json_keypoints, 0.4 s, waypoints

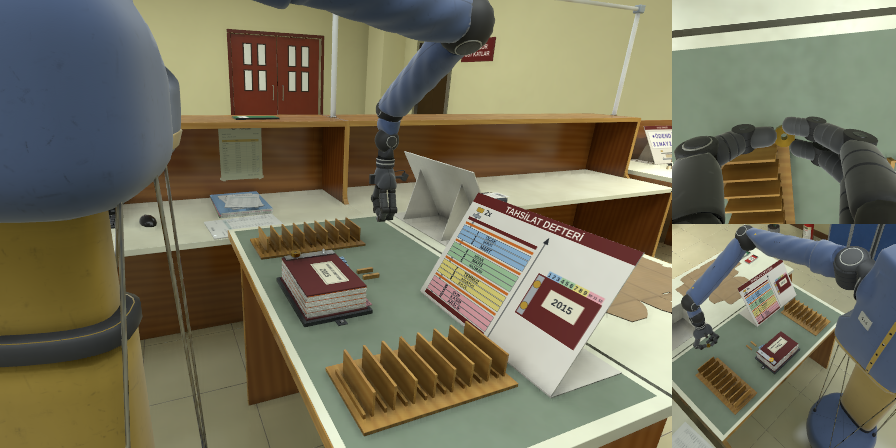R 644 -707 892, 1 0 -100, -99 -12 -1, 11, tips 0 -20 159, 15 7 159, -15 19 162. Base. Camera -664 -378 1333, 94 -12 -33, -12 -99 3
{"arm": {"points": [642.4, -707.0, 1012.0, 659.2, -705.0, 892.2, 628.5, -708.8, 891.8], "thumb": [0.0, -20.4, 158.5], "index": [15.2, 7.3, 159.0], "middle": [-15.2, 18.8, 161.6]}, "base": [0.0, 0.0, 0.000]}

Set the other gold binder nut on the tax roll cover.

{"arm": {"points": [597.3, -666.3, 1052.1, 606.7, -661.4, 932.2, 588.6, -669.8, 932.1], "thumb": [0.0, -8.8, 152.5], "index": [15.2, 3.7, 157.4], "middle": [-15.2, 2.9, 153.7]}}
